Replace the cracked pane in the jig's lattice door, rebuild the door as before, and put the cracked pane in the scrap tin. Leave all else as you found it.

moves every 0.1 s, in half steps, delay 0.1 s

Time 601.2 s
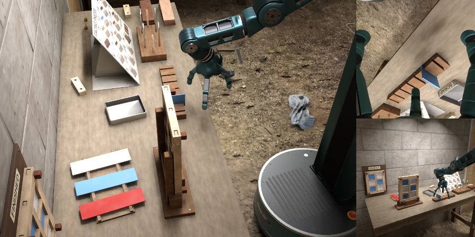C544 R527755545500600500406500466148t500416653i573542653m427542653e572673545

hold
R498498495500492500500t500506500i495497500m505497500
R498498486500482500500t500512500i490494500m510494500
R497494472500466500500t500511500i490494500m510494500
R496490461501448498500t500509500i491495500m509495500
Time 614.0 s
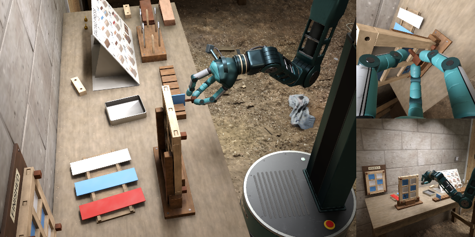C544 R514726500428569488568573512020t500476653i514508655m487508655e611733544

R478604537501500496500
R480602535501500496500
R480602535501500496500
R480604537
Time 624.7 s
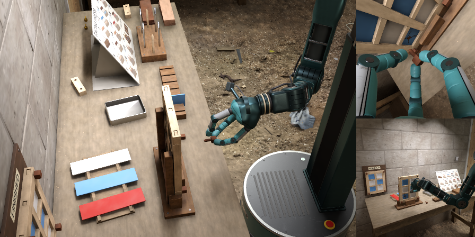C544 R529734468429569488568572512021t500476652i514508655m486508655e610730529

R515588567
R515588567501500496500
R515590567
R514590563501500496500
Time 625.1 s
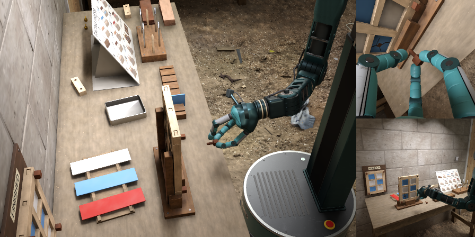C544 R532755484431571488570570512021t500476652i514508655m486508655e619734548

R513590557
R509582542500500498500
R506572527500500498500
R502554512
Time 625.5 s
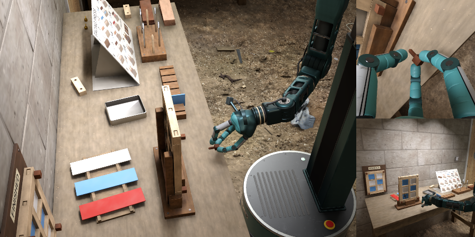C544 R534771492432572488571569512021t500476652i514508655m486508655e623734555

R499540504
R500530500
R500524500
R500514500
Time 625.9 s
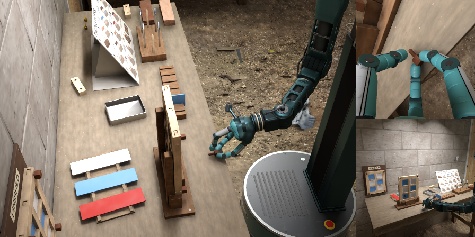C544 R534779493432573488572569512021t500476652i514508655m486508655e623734555

hold
hold
Ri490494495m510494495
Ri497498499m503498499
Ri501500500m499500500
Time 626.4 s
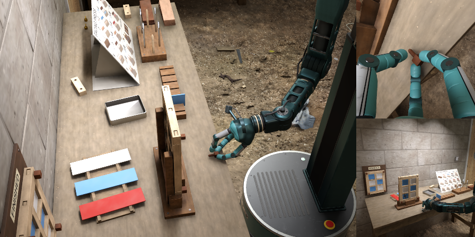C544 R534780493432573488572569512021t500476652i514508655m486508655e623734555

Rt500498500i501501500
Rt500497500i501501499m499501499
Rt500497500i502501499m498501499
Rt500494500i505503499m495503499
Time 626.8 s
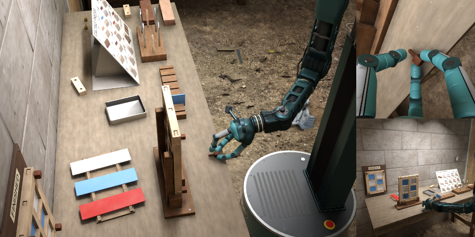C544 R534780493432573488572569512025t500474652i516509655m484509655e623734555

Ri509505498m490506498
Rt500498500i507504498m493504498
Rt500502500m497502499
Rt500503500i502501499
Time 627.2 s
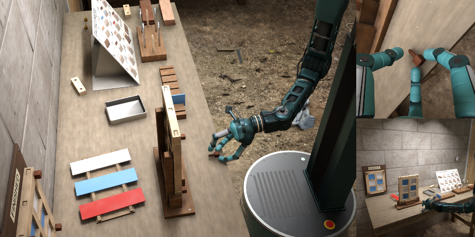C544 R534780493432573488572569512038t500469652i522513653m478513653e623734555

Rt500504500
Rt500504500i499500500m501500500
hold
Rt500501500
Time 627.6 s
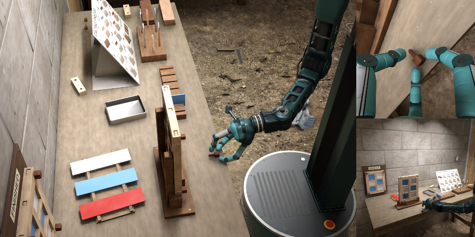C544 R534780493433573488572569512035t500474652i523513652m477513653e623734555

R502498500t500496500i502501500m497502500
R512488502t500491500i507504500m493504500
R522474504500500498500
R530456503501500494500
R526442500502500490500
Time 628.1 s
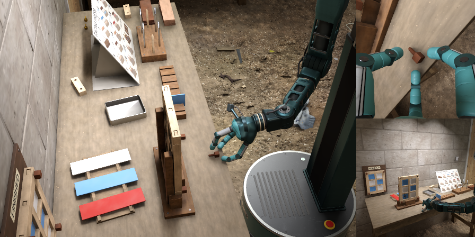C544 R537776494433574488572568512050t500466652i528516652m472516653e625734558

R508424491502500486500
R483408479503500482500
R466398472503500482500
R460396471505500485500
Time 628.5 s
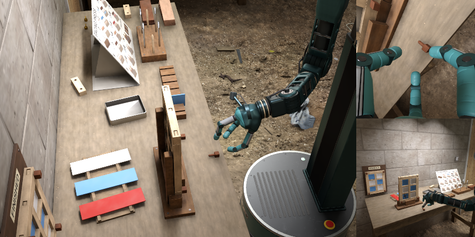C544 R539762492440579489578561513052t500466652i530517652m471517653e623734555

R458396473504500487500
R460396473504500488500
R460396475502500488500
R458396475502500486500
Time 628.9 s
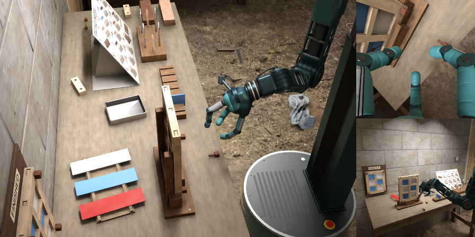C544 R531741486449585491584552514052t500466652i530517652m471517653e611733539

R456396474502500486500
R456398472502500486500
R454398470503500484500
R452402470503500480500
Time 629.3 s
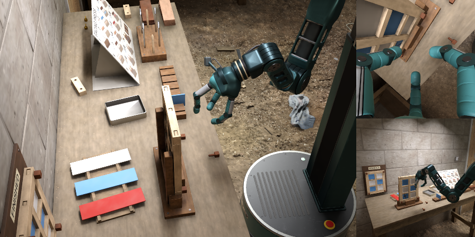C544 R522719481457590492589543515052t500466652i530517652m471517653e593723521

R443408466504500476500
R435422463505500472500
R429448462505500470500
R429472466505500468500
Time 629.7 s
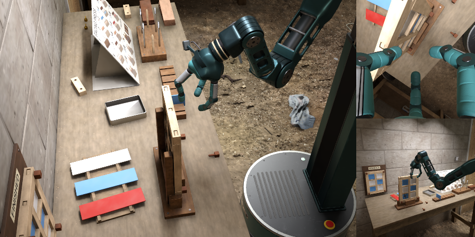C544 R511701474473596495595527516052t500466652i530517652m471517653e573702507

R445492475504500474500
R464502482501500484500
R483506491499500494500
hold
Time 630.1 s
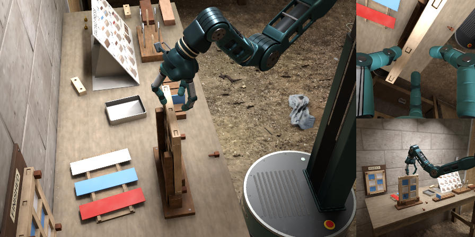C544 R500698468492600499598508517052t500466652i530517652m471517653e561684504

hold
R498514498
R499526496
R498536498
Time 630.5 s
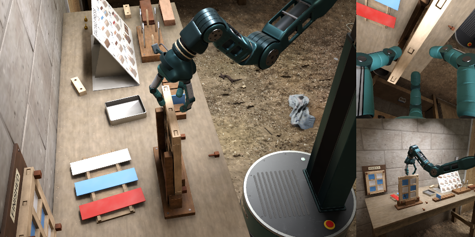C544 R499699468493600498598508517052t500466652i530517652m471517653e561683504

R500536498
R500532500
R500524500
R500514500
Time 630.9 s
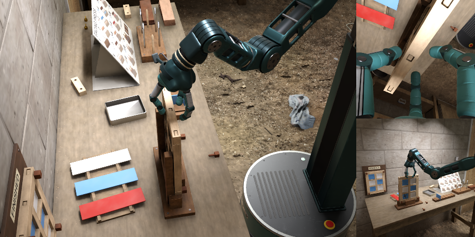C544 R499706467493600499598508517052t500466652i530517652m471517653e563688505

R500506500
hold
hold
Rt500505500i496498500m505497500
hold
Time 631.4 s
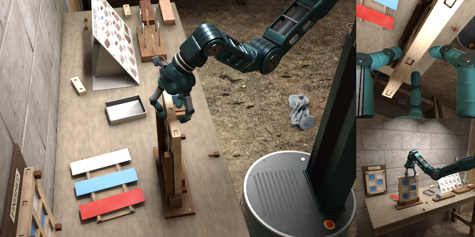C544 R499708467492600498598508517052t500466652i530517652m471517653e563689506

Rt500505500i496498500m505497500
Rt500505500i496498500m505497500
Rt500505500i496498500m505497500
Rt500505500i496498500m505497500
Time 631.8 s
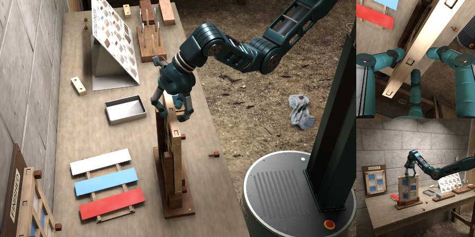C544 R499708467492600498598508517038t500473652i525514652m477513653e563689506

Rt500505500i496498500m505497500
Rt500499500i496498500m501500500
Rt500499500i496498500
Ri495497500m500500499
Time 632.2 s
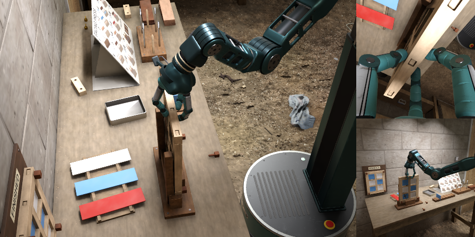C544 R499708467492600498598508517032t500474653i521512653m480511653e563689506

Ri495497500
Ri495497500
Ri495497500
Rt500504499i496498498m503498499
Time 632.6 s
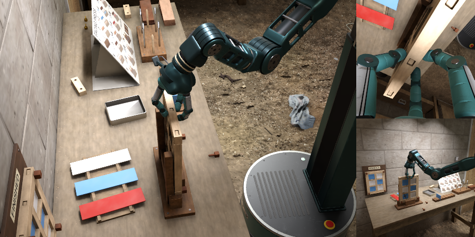C544 R499708467492600498598508517029t500474653i517510653m480511652e563689506

Rt500508497i493496496m507496497
Rm507496497
Rt500508497m505497498
Rm503498499
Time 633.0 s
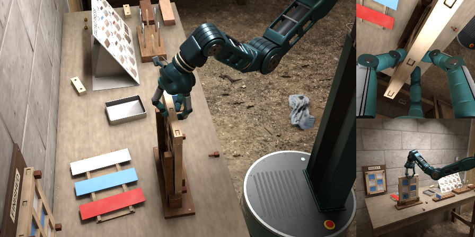C544 R499708467492600498598508517024t500474653i515508652m484509651e563689506

Ri495496497
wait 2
R502494500i496496498m502498499
R504488501500500502500i496496498m502497499
R504480501i496496498m502497499
R502474500i496495498m502497499
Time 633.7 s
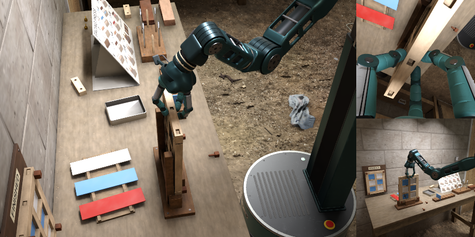C544 R499706467492600498598508517024t500474653i514508652m484509651e563689505

R500466500i496495498m502497499
R500464500i497495498m502497499
R500468500i498496498m501497499
R500476500i498496498m501497499
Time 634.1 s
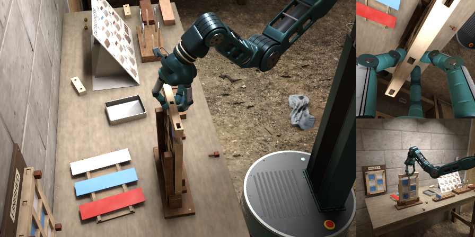C544 R499700467492600498598509517023t500474653i513508652m485509651e562685504

R502486502i499496498m501497499
Ri499496498m501497499
Ri499496499m500496499
Ri499496499m500496499
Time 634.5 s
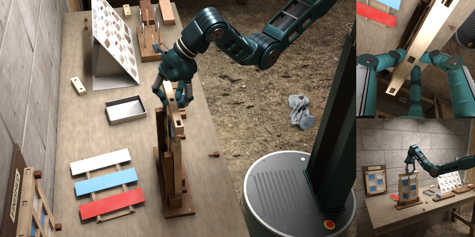C544 R499697467492600498598509517023t500474653i513508651m485509651e561683504

R500498500i499496499m500496499
R506488499502502500500i499496499m500496499
R517480497i499496499m500496499
R542496489504502501500i499496499m500496499
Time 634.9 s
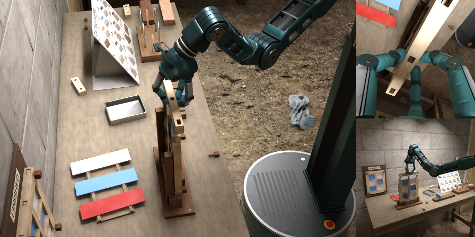C544 R500696467491600499598509516023t500474653i514508651m485509651e561683503

R563528484i499496499m500496499
R568562479i499496499m500496500
R559582477502502500500i499496499m500496500
R545598475i499496499m500496499
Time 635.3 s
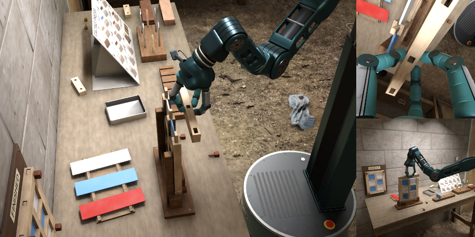C544 R514706463491600501598509515023t500474653i514508651m484509651e571693501

R535604473500502498500i499496499m500496499
R527608472i499496499m500496499
R523608473498500498500t500509497i499496499m500496499
R521608473496500497500i499496499m500496499
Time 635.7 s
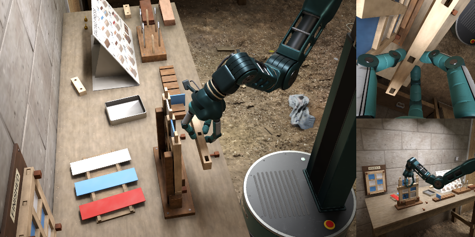C544 R519725458492600501599508514023t500474653i514508651m485509651e577702503

R521608473i499496499m500496499
R523608473i499496499m500496499
R525606474498502500500i499496499m500496500
R526606476i499496499m500496500
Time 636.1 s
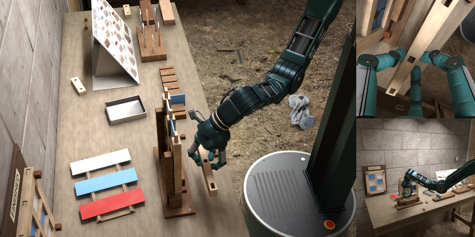C544 R524748453493600500599507514023t500474653i514508651m485509651e584708505

R528604480498502500500i499496499m500496499
R522592487i499496499m500496499
R513576492498500500500i499496499m500496499
R507558497i499496499m500496499
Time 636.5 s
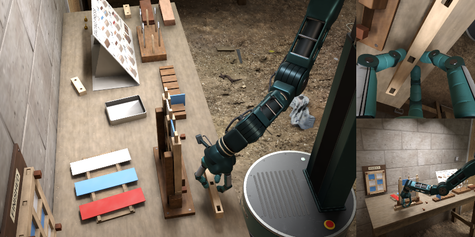C544 R529771449494600499599506513023t500474653i514508652m485509651e588711505

R502540500498500500500i499496499m500496499
R500530500i499496499m500496499
R500524502i499496499m500496499
R500514500i499496499m500496499
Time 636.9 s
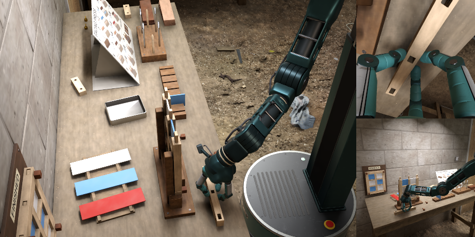C544 R529777448494600498599506513023t500474653i514508652m485509651e588711505

Ri499496499m500496499
Ri499496499m500496500
Ri499496499m500496500
Rt500507498i500497500m500497500
Rt500502500i500499500m500499500
Rt500499500i501500500m499500500
Ri501501500m499501500
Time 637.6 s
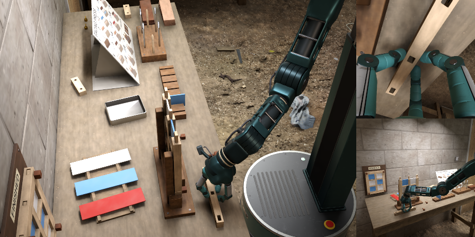C544 R529778448494600498599506513024t500473653i514508652m484509651e588711505

Rt500499499i502501500m498501500
Rt500498500i503502500m497502500
Rt500495499i507504500m493504500
Rt500494500i511506501m492505501
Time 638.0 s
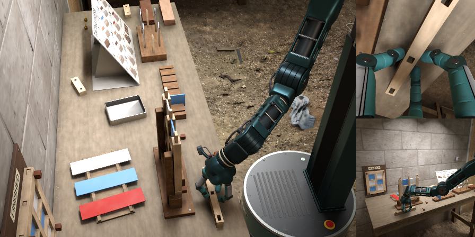C544 R529779449494600498599506513032t500470653i517510652m481511651e588711505

Rt500498500m493504501
Rt500502500
R498496500
R498484500
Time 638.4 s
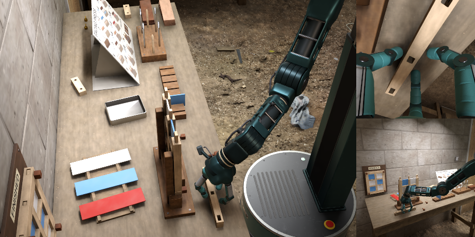C544 R529778448494600498599506513044t500469653i526515653m474515652e588711505

R500468500
R500446502
R500428502
R493412507499500504500
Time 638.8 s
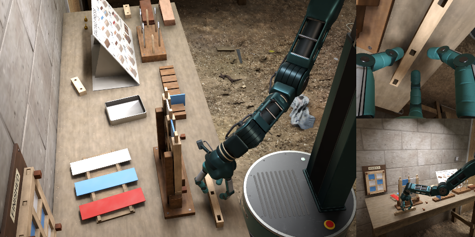C544 R529770449494600498599506513044t500469653i526515653m474515652e588711506

R486402512499500506500
R481398517499500508500
R476398520498498510500
R477398518500498510500
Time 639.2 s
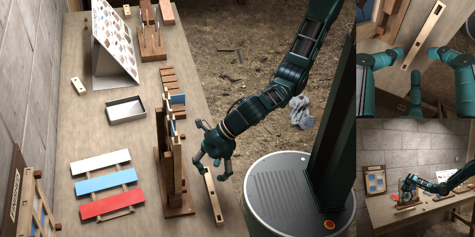C544 R525747452488599497598512513044t500469653i526515653m474515652e587712507

R475398516501500508500
R473400514501500508500
R472400512499498508500
R470400509499498508500
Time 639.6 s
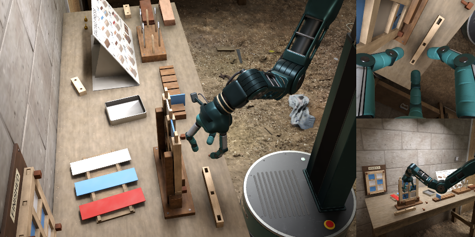C544 R520729455482598496597518514044t500469653i526515653m474515652e584708505

R466402511499500508500
R460412510501500506500
R452430506501498506500
R445458503
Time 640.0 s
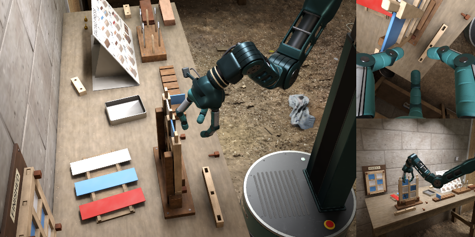C544 R513709456478597496596523514044t500469653i526515653m474515652e577700501

R443486503
R453504500500498498500
R467510501
R484508499
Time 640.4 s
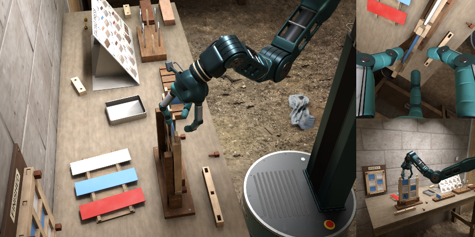C544 R502707457478597496596523516044t500469653i526515653m474515652e570692501

hold
hold
hold
R496510499502498500500t500503500i497498500m502499501
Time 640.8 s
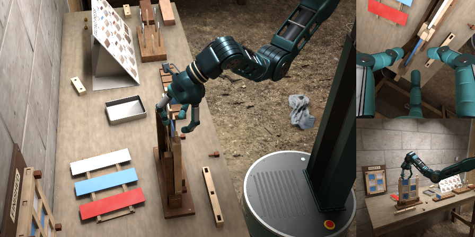C544 R501707457477597496596523516044t500469653i526515653m474515652e570692501

R492522499t500506500i495497500m504498501
R494532499m504498500
R496534499t500505500i495497500m505497500
R498528500t500505500i495497500m505497500
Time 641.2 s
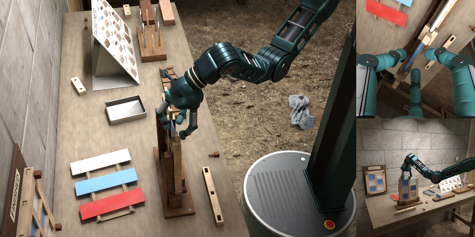C544 R500712457477597497596523517034t500475653i522513653m478513653e570693502

R500522500t500505500i495497500m505497500
R502514502t500505500i495497500m505497500
Rt500505500i495497500m505497500
Rt500505500i495497500m505497500
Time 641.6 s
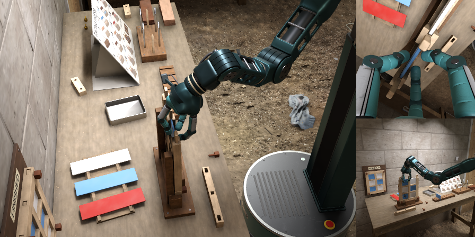C544 R500716457477597496596523517021t500481653i516509653m483510653e571695503

Rt500505500i495497500m505497500
Rt500505500i495497500m505497500
Rt500505500i495497500m506497500
Rt500500499i494497499m506497499
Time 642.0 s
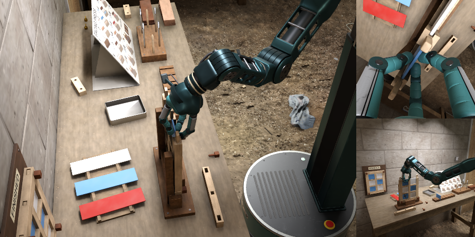C544 R500716457477597496596523517009t500486653i511506653m489506653e571695503

Rt500500499i494496499m507496499
Rt500505498i496497497m505497497
Rt500510497i493496495m507496495
hold
Rt500509496
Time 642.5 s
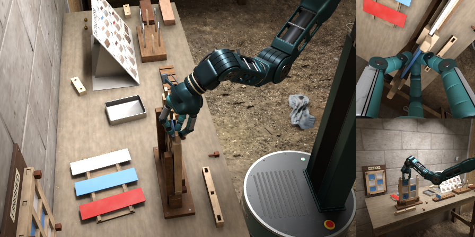C544 R500716457477597496596523517003t500486654i507504652m493504652e571695503

R498492500501500496500
R498480500502500490500
R496464499503500484500
R496452499503500480500
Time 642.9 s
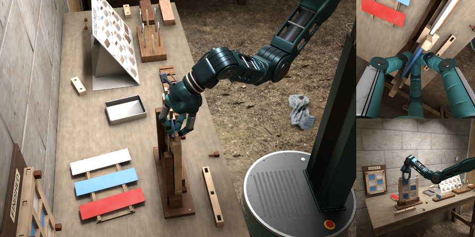C544 R500714457482598497597518517003t500487653i507504652m493504652e568690501

R496434499503500484500
R500420500
R504416501500500502500
R508422501499502508500
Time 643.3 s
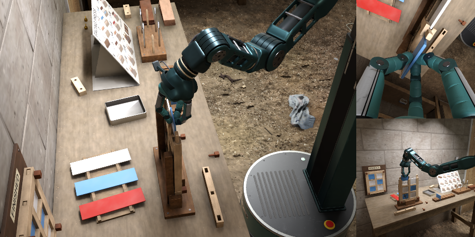C544 R499702456491600499598509517003t500487653i507504652m493504652e564680499

R509440506499508506500
R512462514500518500500
R516488535501530496500
R527512559503540494500
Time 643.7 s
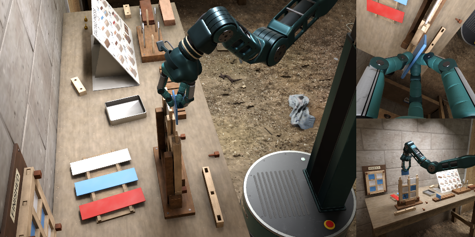C544 R502688459488599499599512508003t500487653i507504652m493504652e563675497

R531534580503544494500
R528546588503546496500
R521558591503544496500
R516566590502542498500
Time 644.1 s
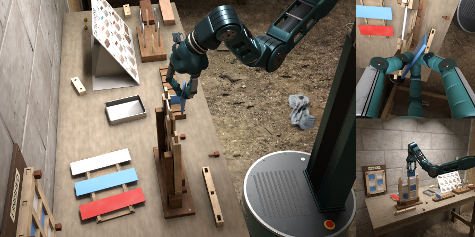C544 R507694473491600503598510481003t500487653i507504652m493504652e565684500

R508570588502542498500
R502574584502542498500
R495576580502542500500
R491578578502542500500
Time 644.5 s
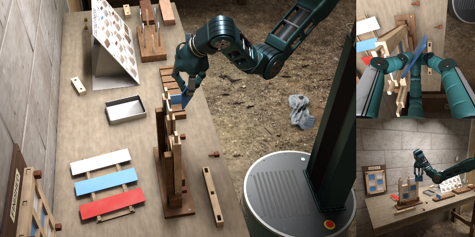C544 R509710493493600506586509450003t500487653i507504652m493504652e567700512

R486578575500540500500
R482580574500540502500
R480580574500540502500
R480580574500540502500
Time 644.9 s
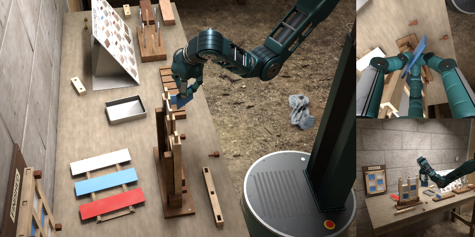C544 R506727509494600508567510427003t500487653i507504652m493504652e568707521

R482580574500540500500
R482580574500540500500
R484578574500538502500
R486576575500536502500
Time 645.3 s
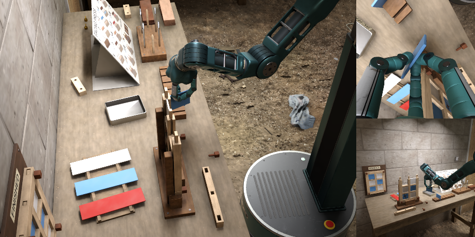C544 R502742522497600509546509412003t500487653i507504652m493504652e568710528

R490572571500532500500
R493562566500528500500
R494546550502522502500
R497530532502514500500
